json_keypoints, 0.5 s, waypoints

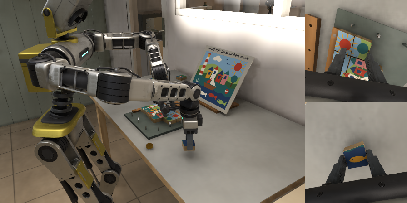R 524 -189 62, 1 0 -100, -2 100 0, 42. L 446 62 63, 18 13 -98, -77 -60 -22, 42. Base. Camera 468 -977 601, -8 90 -42, 100 7 -5
{"right": {"points": [523.0, -188.8, 181.9, 524.4, -219.8, 61.9, 522.9, -157.5, 62.0]}, "left": {"points": [424.5, 46.9, 179.9, 421.9, 43.6, 56.0, 469.5, 81.1, 69.6]}, "base": [0.0, 0.0, 0.000]}

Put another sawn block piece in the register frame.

{"right": {"points": [448.4, -82.4, 195.8, 426.5, -103.6, 75.9, 470.2, -62.1, 75.7]}, "left": {"points": [437.5, 181.4, 190.7, 436.9, 152.3, 65.3, 485.2, 230.3, 81.6]}, "base": [-0.2, 0.1, 0.000]}
